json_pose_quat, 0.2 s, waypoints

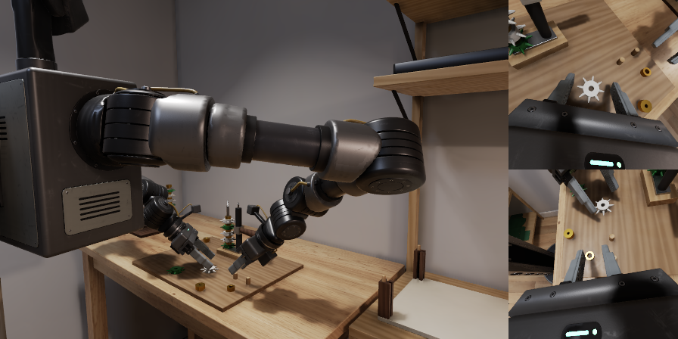R 408 -191 75, 3 71 -71, 100 -5 0, 32. L 456 -50 49, 41 -58 -71, -82 -58 0, 67. Base. Camera -258 -667 418, 84 53 -11, 53 -84 -2
{"right": {"position": [0.408, -0.191, 0.075], "rotation": [0.263, -0.669, -0.638, -0.277], "gripper": 0.032}, "left": {"position": [0.456, -0.050, 0.049], "rotation": [0.175, 0.820, -0.426, 0.341], "gripper": 0.067}, "base": [0.000, 0.000, 0.000]}

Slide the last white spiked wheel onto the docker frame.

{"right": {"position": [0.395, -0.179, 0.054], "rotation": [0.281, -0.631, -0.674, -0.261]}, "left": {"position": [0.457, -0.049, 0.048], "rotation": [0.175, 0.820, -0.426, 0.340]}}
